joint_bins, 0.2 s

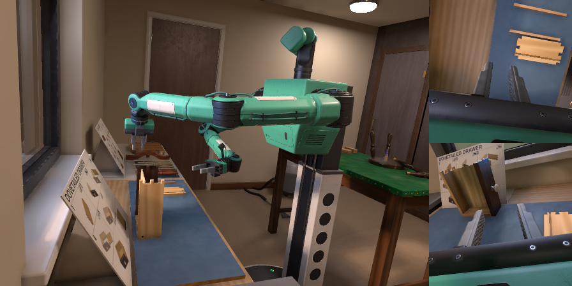R joints 46 44 -108 127 -57 -77 107, 457 -93 156, 94 33 -4, 32 -94 -7, 50. L joints 84 -2 -85 49 -85 75 -41, 719 -131 245, -1 -33 -94, -100 1 1, 24. Torso joints 702. Base. Camera 800 1035 506, -33 -92 -19, -94 32 9

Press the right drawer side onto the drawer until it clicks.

138 134 136 137 189 130 114 117 128 128 128 128 128 128 128 56 128 128 128 128
